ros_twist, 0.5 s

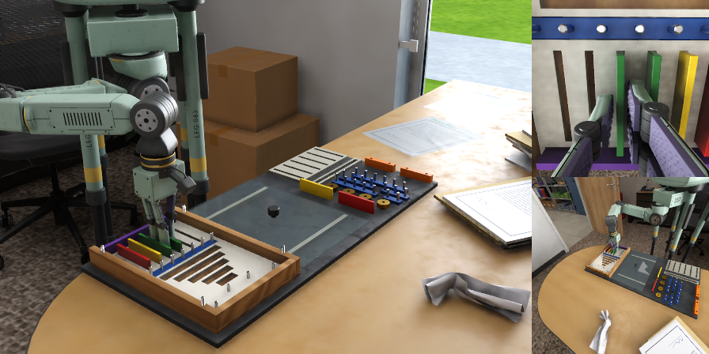R 626 21 51, 0 0 -100, 62 -78 0, 12. Base. Camera 1732 -3 668, -89 18 -42, 21 98 -1

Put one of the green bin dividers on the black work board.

twist: {linear: {x: 0.000, y: 0.000, z: 0.000}, angular: {x: 0.00, y: 0.00, z: 0.00}}
gripper: {position: 0.000}
cmd_vel: {linear: {x: 0.000, y: 0.000}, angular: {z: 0.000}}
